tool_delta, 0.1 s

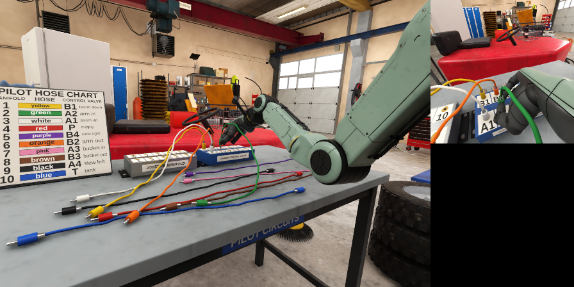R 30 164 908, -62 78 3, 5 0 100, 3, tips 24 40 129, 26 69 131, 8 54 75, -13 52 67. Camera 1100, 1 18 98, 100 -4 0

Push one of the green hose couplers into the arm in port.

R499500501500500500497t502510496i501491495m500501499r500500500
